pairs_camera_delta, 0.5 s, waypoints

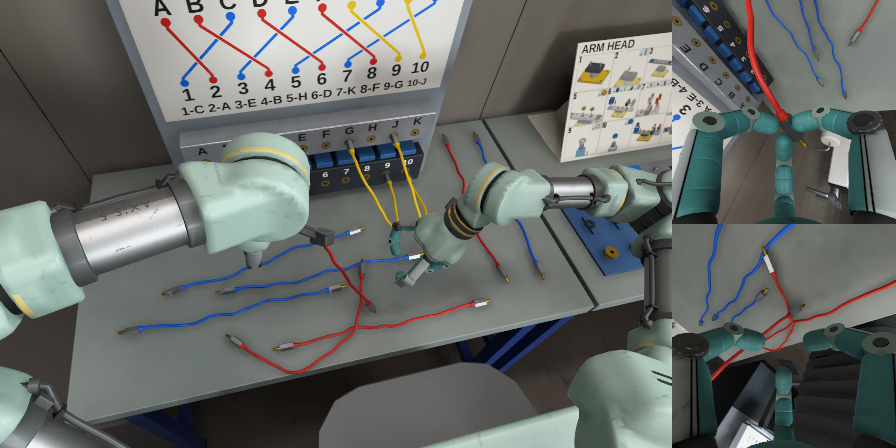R 124 80 793, -48 52 70, 49 82 -28, 42, tips 0 -29 133, 25 14 133, -25 14 133. L -128 -4 592, -27 11 96, 18 98 -6, 15, tips 0 18 132, 12 -7 132, -13 -7 132. Base. Camera 1698, 3 -57 -82

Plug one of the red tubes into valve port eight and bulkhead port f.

R: position x=-30 y=+78 z=+70 rotation rx=-2.3 ry=+27.5 rz=+0.2 grip=+1 index index_x=+0 index_y=+0 index_z=+0 middle middle_x=+0 middle_y=+0 middle_z=+0 | L: position x=-1 y=+0 z=+0 grip=-14 thumb thumb_x=+0 thumb_y=-6 thumb_z=-4 index index_x=-3 index_y=+5 index_z=-4 middle middle_x=+1 middle_y=+4 middle_z=-2 | base forward=+0 left=+0 turn_left=+0.0
